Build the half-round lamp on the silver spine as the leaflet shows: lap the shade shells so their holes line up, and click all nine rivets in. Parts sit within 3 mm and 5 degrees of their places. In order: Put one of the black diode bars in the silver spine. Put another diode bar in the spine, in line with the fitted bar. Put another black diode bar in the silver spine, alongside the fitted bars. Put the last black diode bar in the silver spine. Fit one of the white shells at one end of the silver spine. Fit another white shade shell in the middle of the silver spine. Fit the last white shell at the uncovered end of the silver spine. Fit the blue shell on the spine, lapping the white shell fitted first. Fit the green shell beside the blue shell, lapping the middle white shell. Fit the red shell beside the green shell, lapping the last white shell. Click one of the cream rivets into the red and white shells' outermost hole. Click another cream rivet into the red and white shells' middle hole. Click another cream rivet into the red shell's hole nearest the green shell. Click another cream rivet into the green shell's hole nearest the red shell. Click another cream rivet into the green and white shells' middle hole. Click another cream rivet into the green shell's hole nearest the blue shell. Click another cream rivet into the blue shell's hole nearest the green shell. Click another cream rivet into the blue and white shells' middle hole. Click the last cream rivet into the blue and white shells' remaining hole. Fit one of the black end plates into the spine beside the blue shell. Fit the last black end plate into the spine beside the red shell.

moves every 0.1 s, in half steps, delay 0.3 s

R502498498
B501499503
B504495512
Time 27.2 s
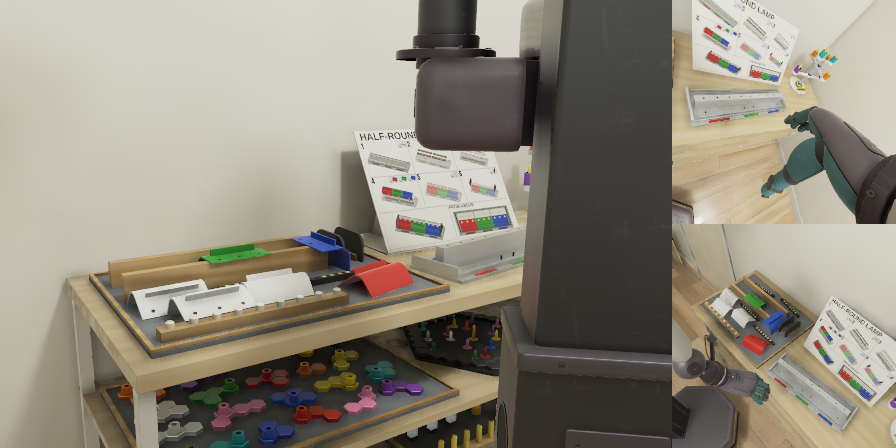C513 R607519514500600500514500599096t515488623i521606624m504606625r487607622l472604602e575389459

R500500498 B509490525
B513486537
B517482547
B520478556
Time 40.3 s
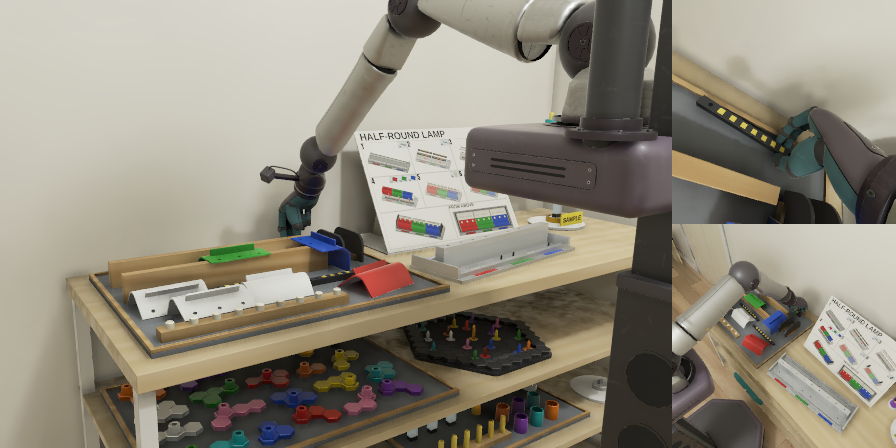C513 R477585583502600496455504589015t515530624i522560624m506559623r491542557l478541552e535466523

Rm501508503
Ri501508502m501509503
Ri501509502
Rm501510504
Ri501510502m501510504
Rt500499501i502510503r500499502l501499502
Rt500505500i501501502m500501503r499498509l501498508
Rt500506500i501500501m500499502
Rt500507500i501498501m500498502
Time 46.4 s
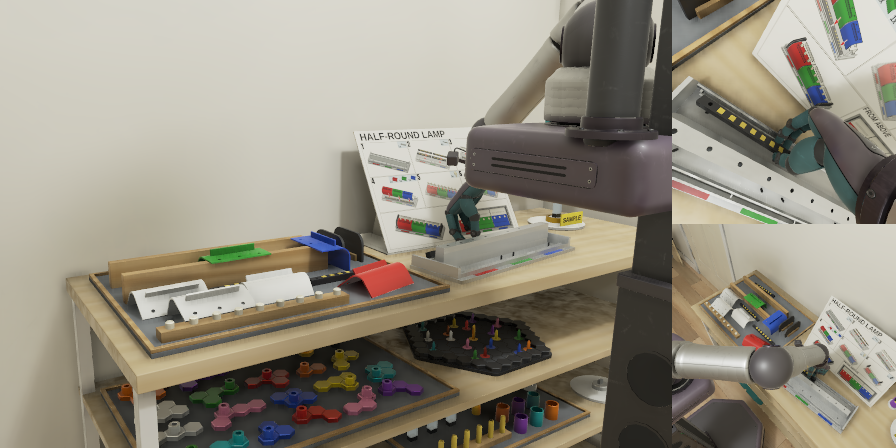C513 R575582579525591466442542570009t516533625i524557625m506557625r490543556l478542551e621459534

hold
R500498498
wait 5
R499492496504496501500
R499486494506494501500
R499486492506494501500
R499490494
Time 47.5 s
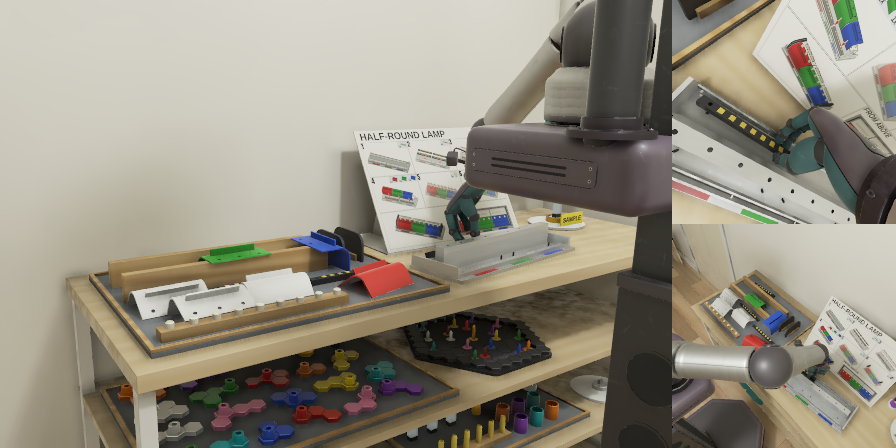C513 R575582579525591466442542570009t516533625i524557625m506557625r490543556l478542551e621459534

Ri497489496
hold
hold
hold
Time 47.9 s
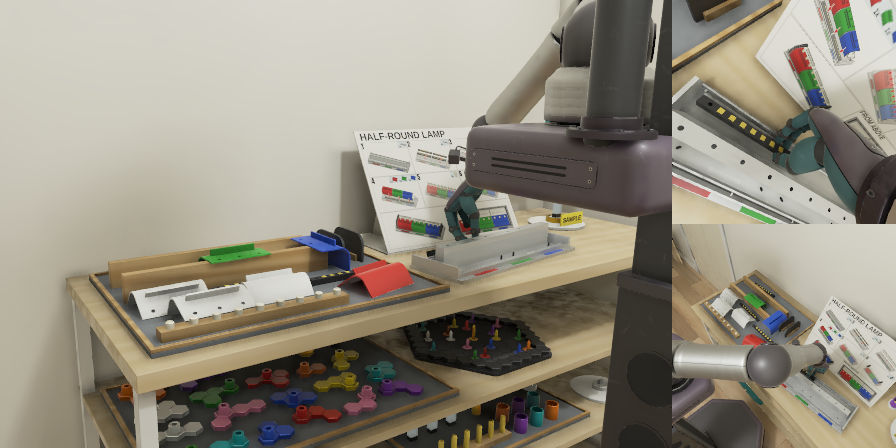C513 R575580579526592470440540569009t516533625i524557625m506557625r490543556l478542551e621456533

hold
hold
R503504493501498504500e514512498
R505510491503496506500e521514494
R507512491
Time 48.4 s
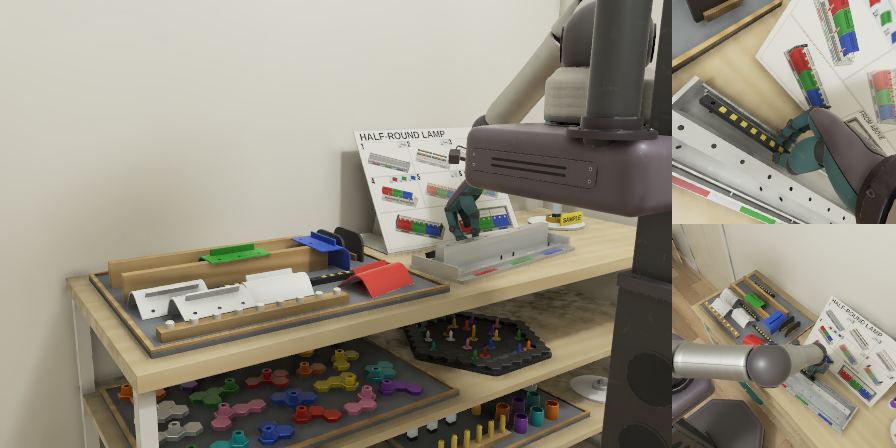C513 R575580579526592470440540569009t516533625i523557625m506557625r490543556l478542551e621456533

R503512495
hold
hold
Rt501520494
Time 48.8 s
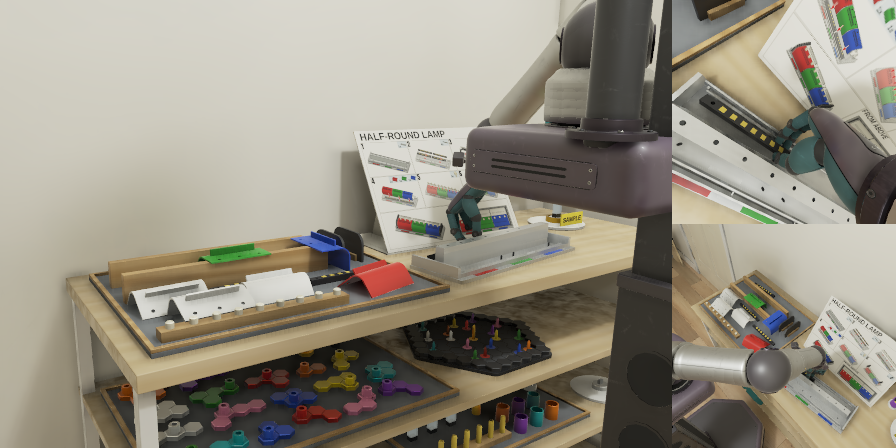C513 R576582578524593471438537569009t516533625i523557625m506557625r490543556l478542551e623458532

hold
hold
R500500498498500500500
hold
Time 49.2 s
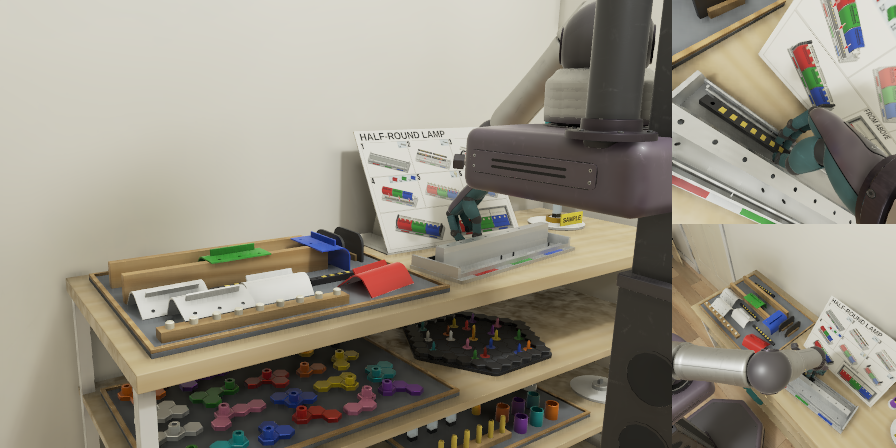C513 R576583578524593472438537569009t516533625i523557625m506556625r490543556l478542551e623459532

R502500498498498502500
hold
hold
hold
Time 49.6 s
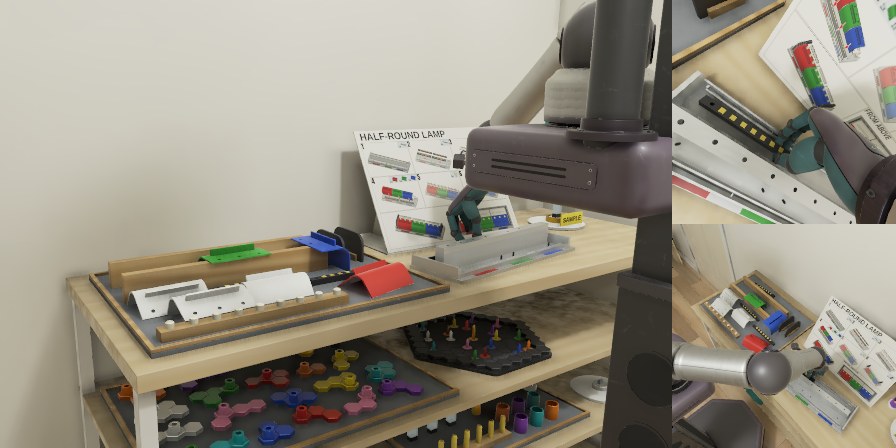C513 R576583578524593471438538568009t516533626i523557625m506556625r490543556l478542551e624459532

hold
Rt500516495i499492497m500495498
R500498498t500505498i500497499m500498499
Rt500499500i500501500m500501500
Rt500497500i500503500m500503500
Rt500496500i500506500m500506500
Rt499497499i500507500m500507501r500498504l500499504
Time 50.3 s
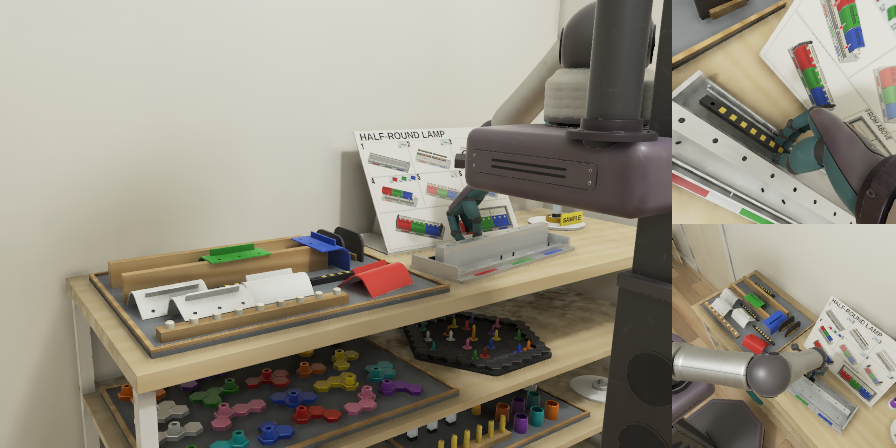C513 R576583578523593471437537568009t516532626i523557625m506556625r490543556l478542551e625460532

Rt499498499i500508501m500507501l500499503
Rt499499499i501508501m500507502r500498507l501498506
Rr500500504l500500503
Rt499499500i502508502m500506502r500500502l500500503
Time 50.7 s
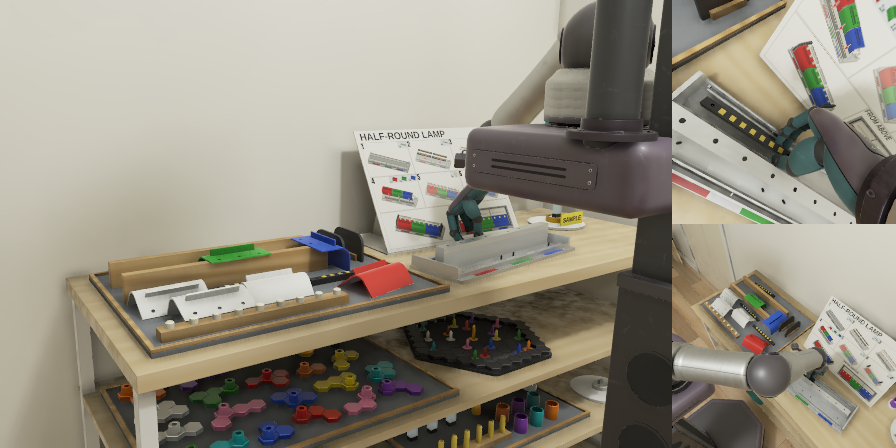C513 R576582578523593471437537568015t516530625i523560624m506560624r490542558l478541553e625460532

R500500498t500503499i501503501m500501501r500499504l501499503
R500498498t501510497i500499500m500497499r500499501l501499501
R498496498t502516496i499495499m500493498r500500498l501500498
R498488500t501514496r500500497
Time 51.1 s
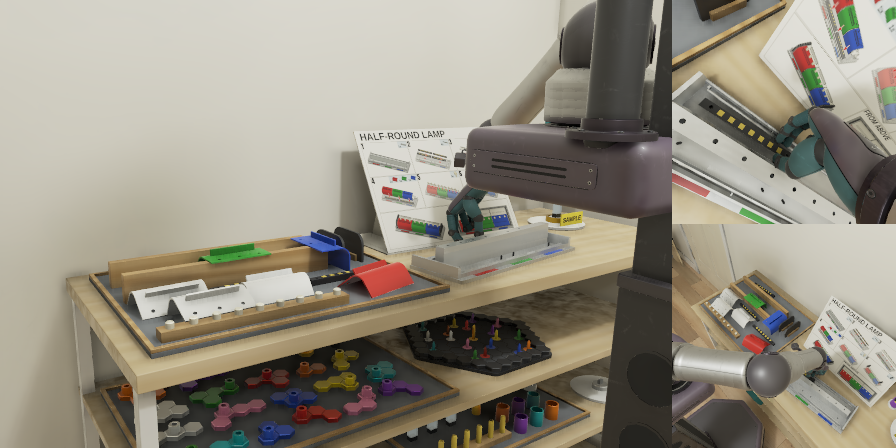C513 R576582578523593471437537568017t515531624i523562624m506563624r490541562l478540557e625460532

R496482503t500505499i500497499m500497499r500500497
Ri500499500m500499500r500500497l500500498
R498490500t500502500m500498500l500501498
Rt500501500m500499500r500500497l500501498
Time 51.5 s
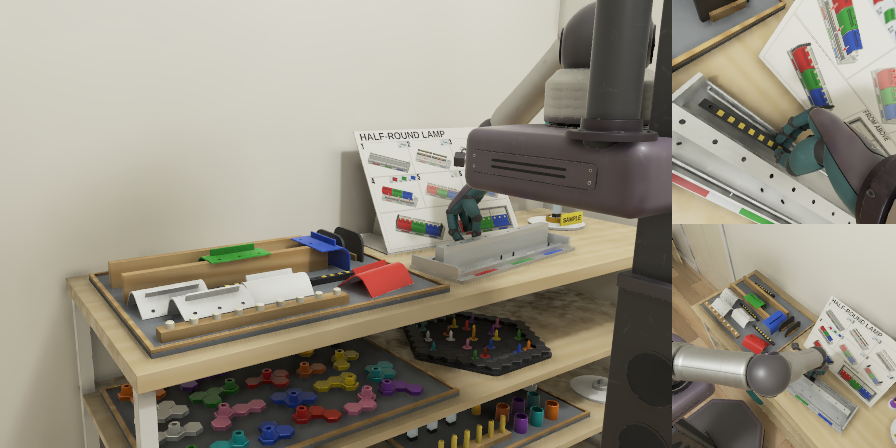C513 R575581578523593471437537568004t516541622i523560624m506560624r490540562l479540556e625459532

R500496498t500499500i500500501r500501498l500501498
Rt499498501
Rt499498501i501501501m500500501r499501501l501500500
Rt499491502i501503500m500504501r500499505l500499503
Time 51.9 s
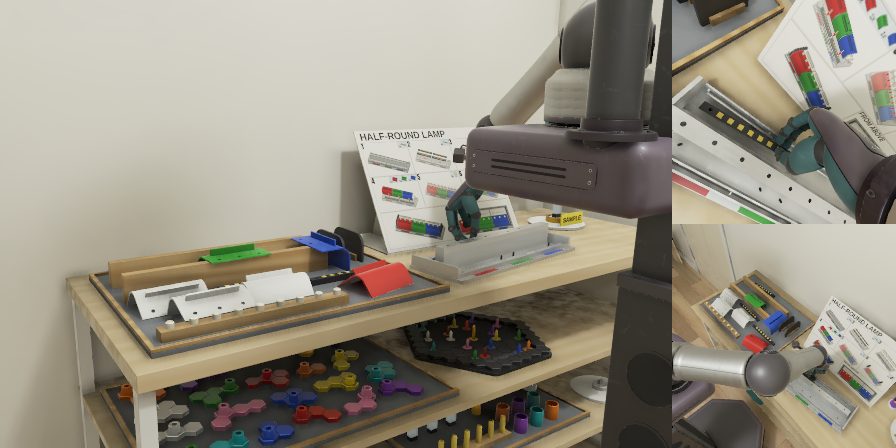C513 R575580579523593471437537568004t516540622i523559624m506559624r490540559l479541554e625458532

Rm500504501
Rt500495501i500501500m500502500
R496486503t500496500i500502500m500502500r500500502l500500502
R494466511505500503500r500500502
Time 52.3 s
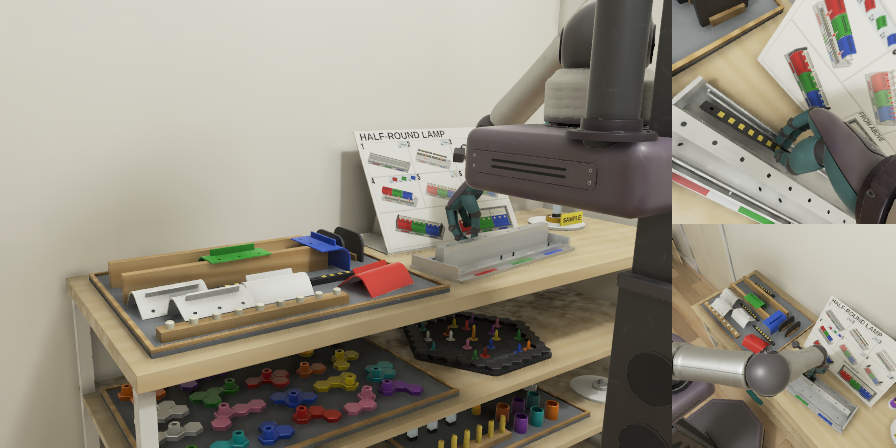C513 R575580579523593471437537568011t515535624i524561625m506561625r490540561l478540554e625458532

R492462528514500510500t500498500l500500502
R495478543528498520500r500500502l500500502
R497498541530498521500
R497514529523498516500l501499502
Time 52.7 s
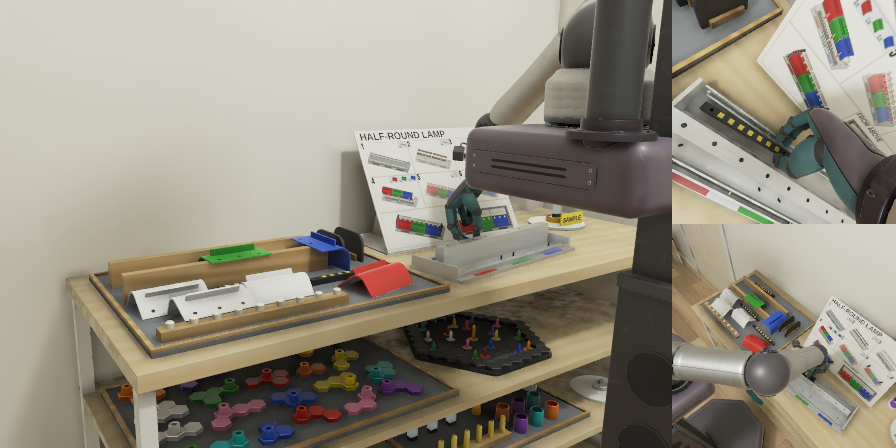C513 R574577580523593472436536568019t515530624i524563625m506564625r490540564l478540557e625456531

R498518514
R499522504
R500522500502500502500
R500522498502500502500
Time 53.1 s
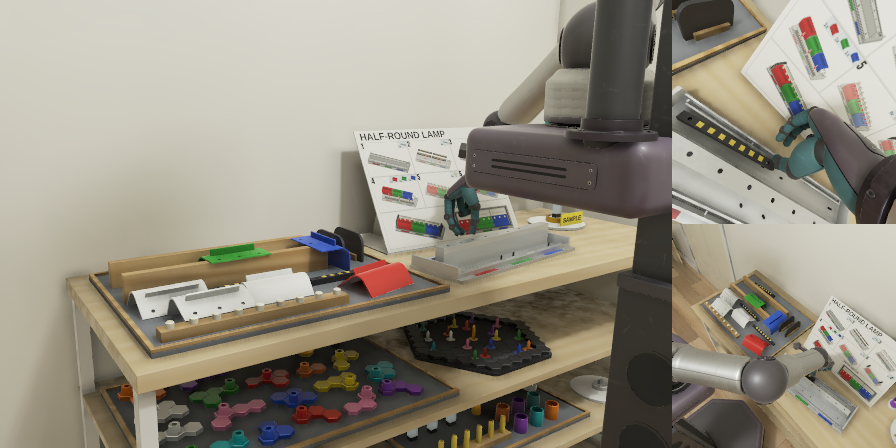C513 R574576586514598484433521571020t515529624i524564625m506564625r490540565l478540559e629458529

R500518500e503516504
Re501512504
hold
R500500498
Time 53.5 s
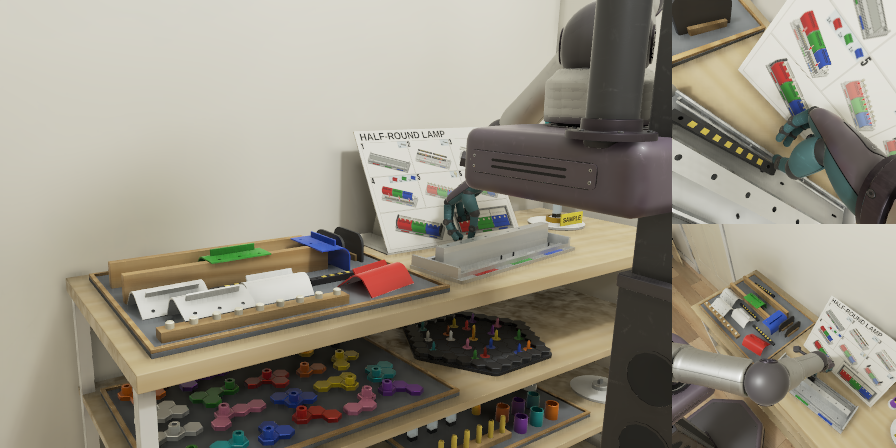C513 R573581587512598487433518572020t515529624i524564625m506564625r491540566l479539560e629461531

hold
hold
R500508498
R501518496
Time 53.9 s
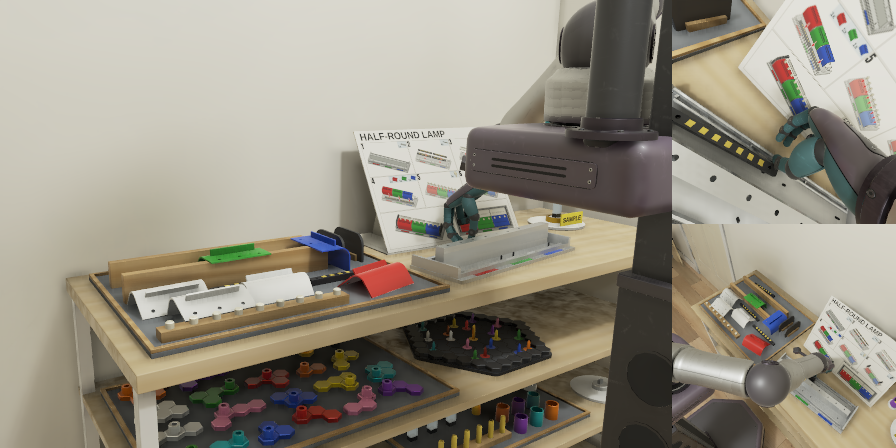C513 R573582587512598487432517572020t515529624i524564625m506564625r491540566l479539560e629462531

R503520493
R507512491
R508504488
R510504486
Rt500498501
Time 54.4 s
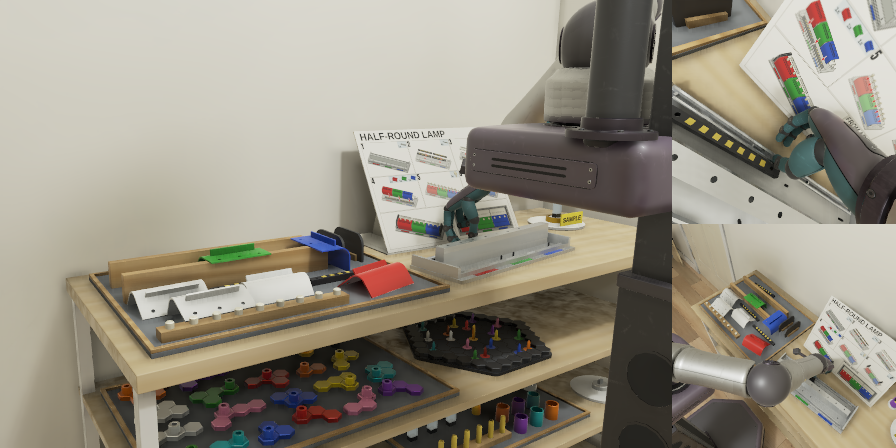C513 R573584587512598487432517572019t515530624i524564625m506564625r491540566l479539560e629463531

R507502493t500496501
R502490498
R500476500
R496472501
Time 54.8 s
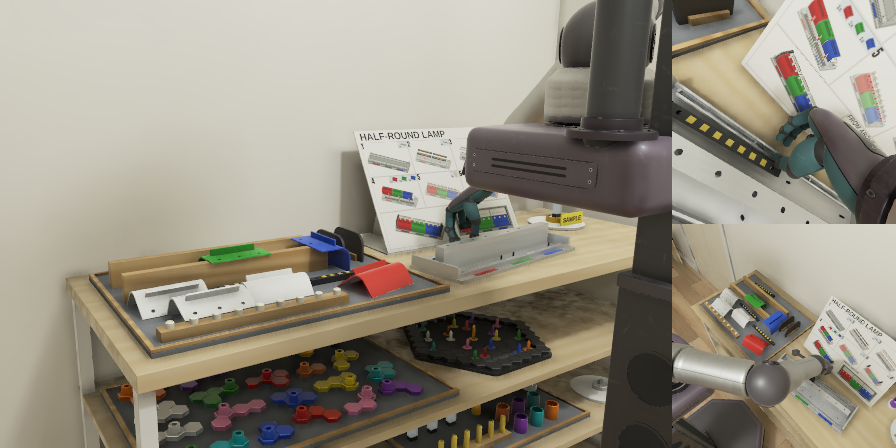C513 R574584586512598487432517572017t515532624i524564625m506564625r491540566l479539560e629463531

Rt500501500
Rt500501500
hold
hold
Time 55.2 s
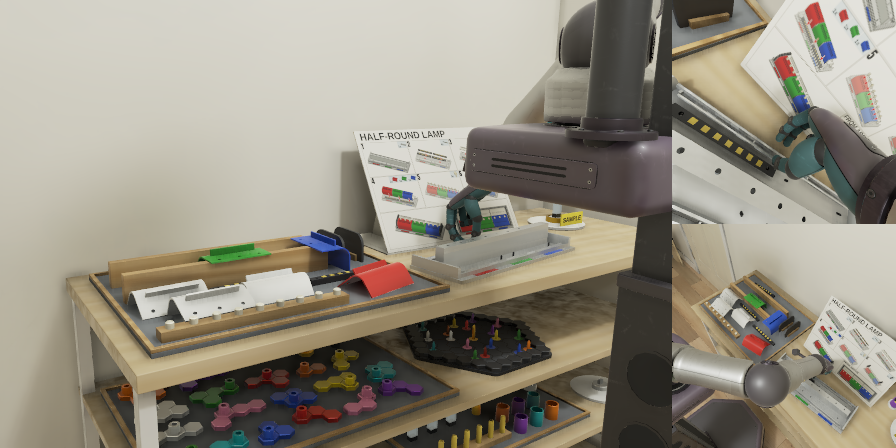C513 R575582586512598487433517572020t515528624i524564625m506564625r491540566l479539560e629461530

R495480493
R483462485500502500500e489464494
R458460464502504500500
R430474443502506500500
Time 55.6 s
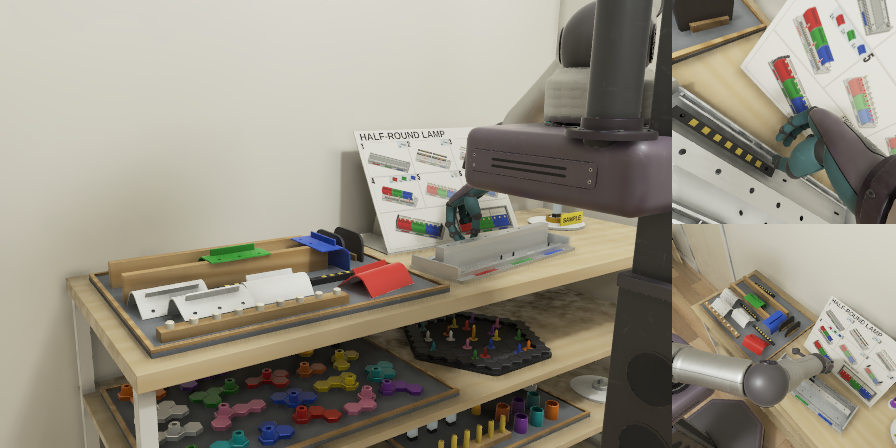C513 R574580586512598487433518572020t515529624i524564625m506564625r491540566l479539560e629460530

R411488426500506502500
R401494419500508502500
R401494415500508502500e255420488
R397492416502510502500e260440469
